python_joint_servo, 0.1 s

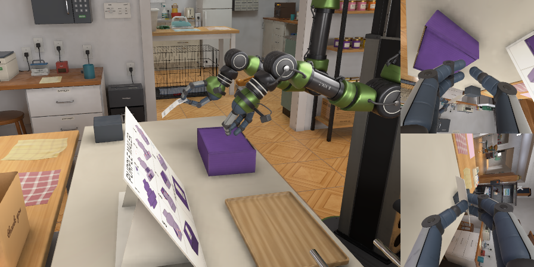R joints 17 -4 118 -1 -82 8, 583 -394 189, 87 -38 -31, 26 -17 95, 0, tips 0 -6 145, 12 7 146, -12 7 146. L joints -23 20 94 -1 -68 -135, 613 -74 170, 5 -50 -87, 98 17 -5, 7, tips 0 12 146, 12 -11 147, -12 -11 147. Torso joints 617. Base. Camera 1237 722 545, -50 -79 -36, -84 54 -1
right.servo_j([0.301, -0.072, 2.058, -0.023, -1.424, 0.137])
right.gripper.move(0.000)
right.move_thumb(0.000, -0.006, 0.145)
right.move_index(0.012, 0.007, 0.146)
right.move_middle(-0.012, 0.007, 0.146)
left.servo_j([-0.409, 0.351, 1.649, -0.018, -1.193, -2.359])
left.gripper.move(0.007)
left.move_thumb(0.000, 0.012, 0.146)
left.move_index(0.012, -0.011, 0.147)
left.move_middle(-0.012, -0.011, 0.147)
torso.move(0.617)
base.move(0.000, 0.000, 0.000)

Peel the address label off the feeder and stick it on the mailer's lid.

right.servo_j([0.088, -0.170, 2.192, -0.128, -1.543, 0.323])
right.move_thumb(0.000, 0.002, 0.142)
right.move_index(0.012, -0.001, 0.143)
right.move_middle(-0.012, -0.001, 0.143)
left.move_thumb(0.000, 0.013, 0.146)
